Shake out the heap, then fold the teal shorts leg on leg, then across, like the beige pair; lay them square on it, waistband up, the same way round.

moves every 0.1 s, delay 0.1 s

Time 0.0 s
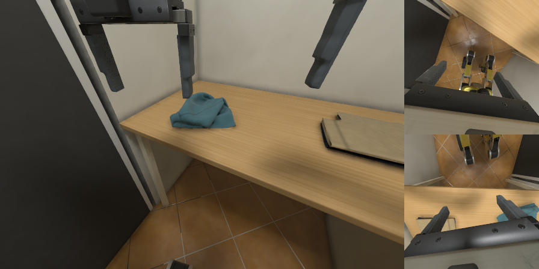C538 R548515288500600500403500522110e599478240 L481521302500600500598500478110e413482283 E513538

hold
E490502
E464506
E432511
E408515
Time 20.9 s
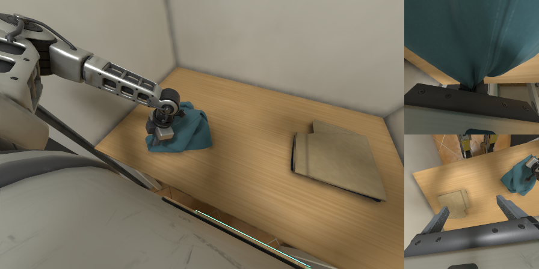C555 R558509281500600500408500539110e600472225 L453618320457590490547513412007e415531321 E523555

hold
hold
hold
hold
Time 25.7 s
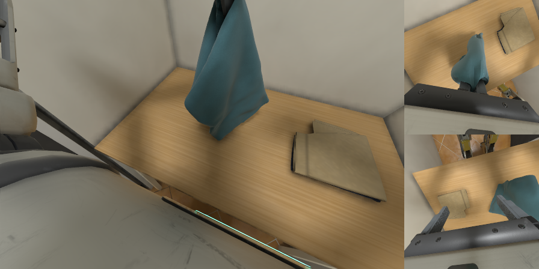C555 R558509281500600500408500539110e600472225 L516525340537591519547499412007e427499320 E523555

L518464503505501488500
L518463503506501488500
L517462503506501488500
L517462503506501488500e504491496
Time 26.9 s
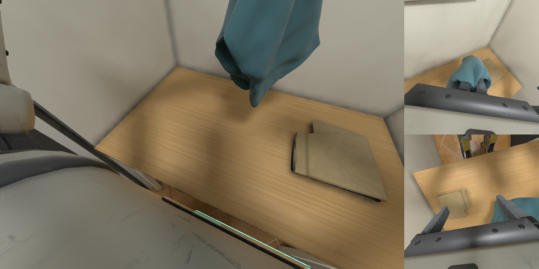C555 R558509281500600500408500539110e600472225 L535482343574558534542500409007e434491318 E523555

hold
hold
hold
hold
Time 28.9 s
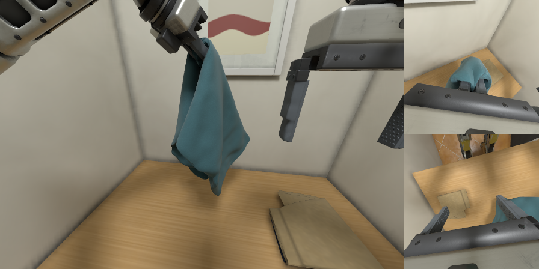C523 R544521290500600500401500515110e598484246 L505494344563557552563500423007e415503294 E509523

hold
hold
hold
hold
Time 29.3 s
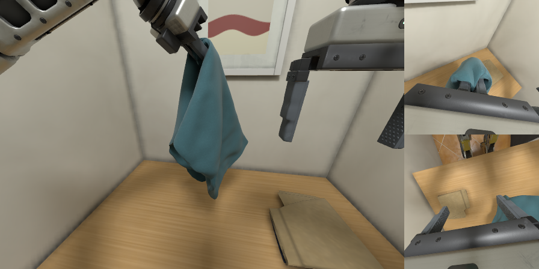C523 R544521290500600500401500515110e598484246 L505494344563557552563500423007e415503294 E509523

hold
hold
hold
hold
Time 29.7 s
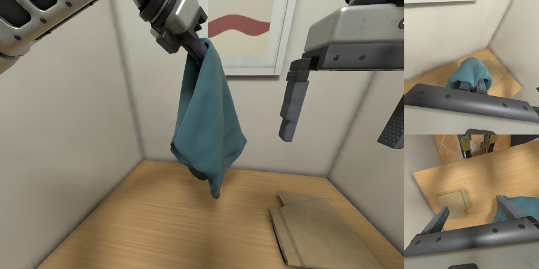C523 R544521290500600500401500515110e598484246 L505494344563557552563500423007e415503294 E509523

hold
hold
hold
hold
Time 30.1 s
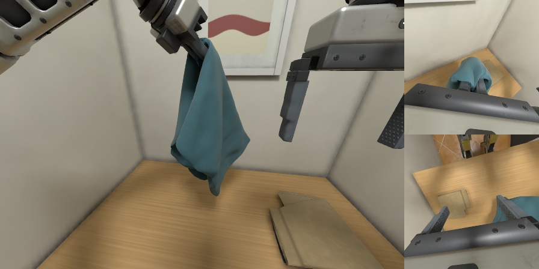C523 R544521290500600500401500515110e598484246 L505494344563557552563500423007e415503294 E509523

hold
hold
hold
hold
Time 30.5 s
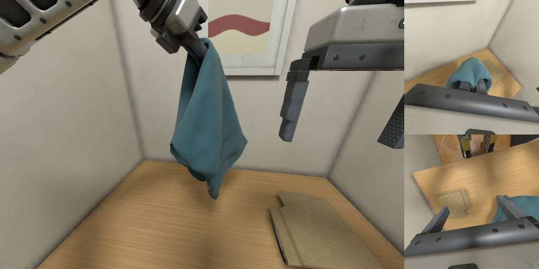C523 R544521290500600500401500515110e598484246 L505494344563557552563500423007e415503294 E509523

hold
hold
hold
hold
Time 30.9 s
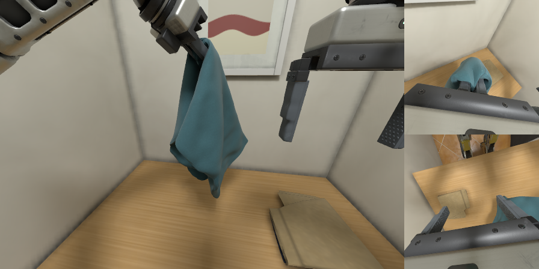C523 R544521290500600500401500515110e598484246 L505494344563557552563500423007e415503294 E509523

hold
hold
hold
hold
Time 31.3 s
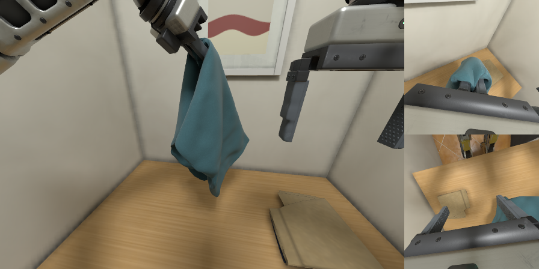C523 R544521290500600500401500515110e598484246 L505494344563557552563500423007e415503294 E509523

hold
hold
hold
hold
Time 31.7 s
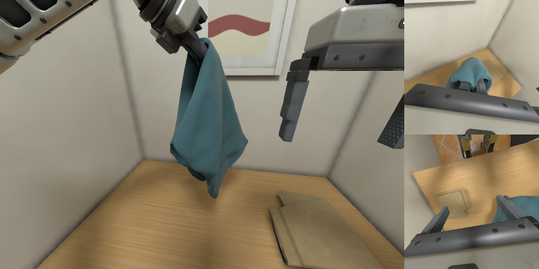C523 R544521290500600500401500515110e598484246 L505494344563557552563500423007e415503294 E509523

hold
hold
hold
hold
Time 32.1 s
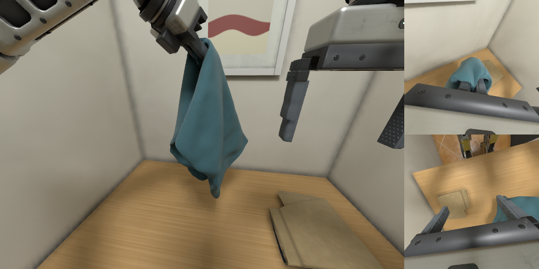C523 R544521290500600500401500515110e598484246 L505494344563557552563500423007e415503294 E509523

hold
hold
hold
hold
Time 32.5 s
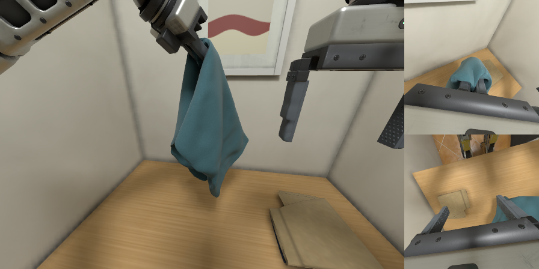C523 R544521290500600500401500515110e598484246 L505494344563557552563500423007e415503294 E509523

hold
hold
hold
hold
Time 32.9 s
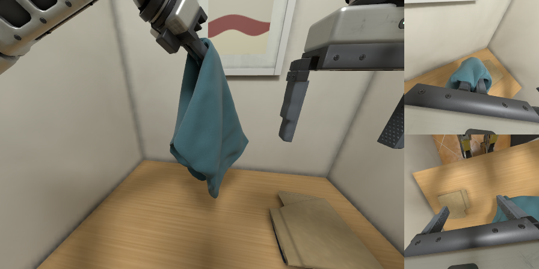C523 R544521290500600500401500515110e598484246 L505494344563557552563500423007e415503294 E509523

hold
hold
hold
hold
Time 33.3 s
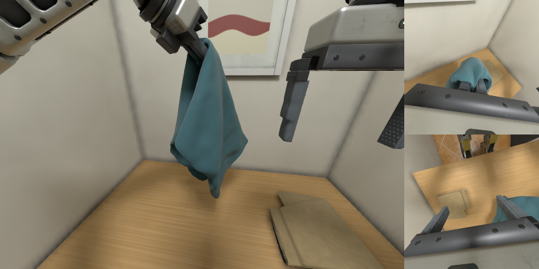C523 R544521290500600500401500515110e598484246 L505494344563557552563500423007e415503294 E509523

hold
hold
hold
hold
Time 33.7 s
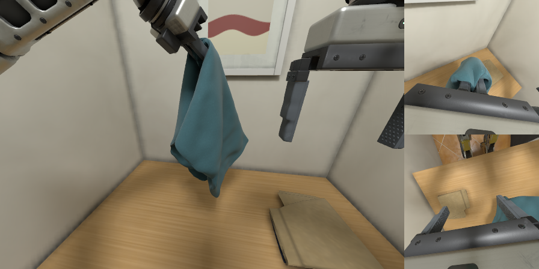C523 R544521290500600500401500515110e598484246 L505494344563557552563500423007e415503294 E509523

hold
hold
hold
hold
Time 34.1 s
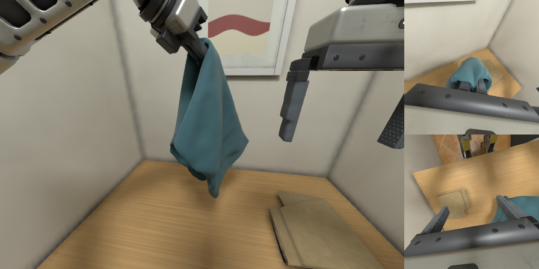C523 R544521290500600500401500515110e598484246 L505494344563557552563500423007e415503294 E509523

hold
hold
hold
hold
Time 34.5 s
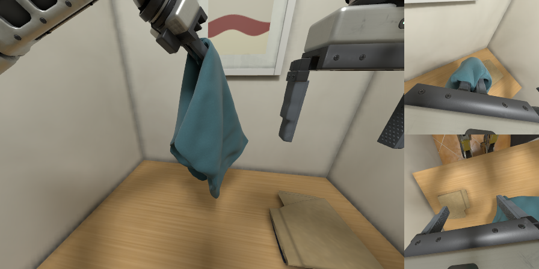C523 R544521290500600500401500515110e598484246 L505494344563557552563500423007e415503294 E509523

hold
hold
hold
L500500499500500500500
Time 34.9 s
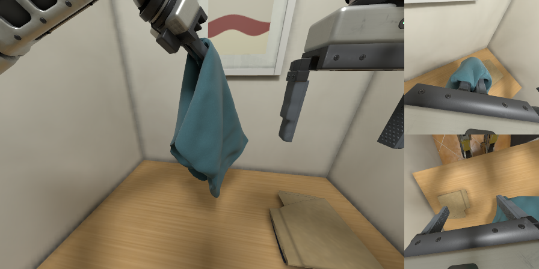C523 R544521290500600500401500515110e598484246 L505494344563557552563500423007e415503294 E509523

L498502499498498502500
L497503498496496504500
L496505496495494506500
L494508495493492507500
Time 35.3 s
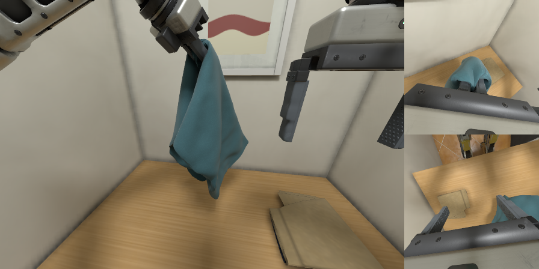C523 R544521290500600500401500515110e598484246 L505495343560561552566499425007e416502293 E509523

L492509495491490509500
L492509495490489510500
L493509494490489510500
L493510493490489509500e513487495
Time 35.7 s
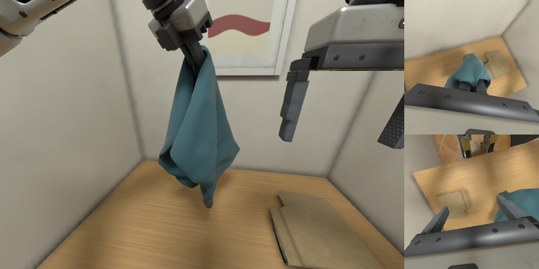C523 R544521290500600500401500515110e598484246 L501500341541576550577500436007e420497292 E509523

L492509493491488508500
L492508493491488507500
L494507494491489506500
L494506494491489505500
